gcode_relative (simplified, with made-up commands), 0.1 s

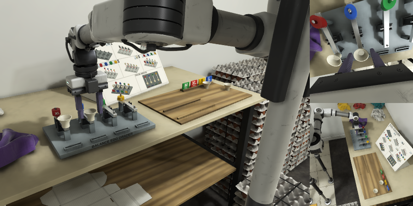R 568 414 94, 0 0 -100, 20 -98 0, 51. Base. Camera -153 518 423, 84 -38 -39, -41 -91 1

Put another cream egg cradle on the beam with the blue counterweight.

G4 P0
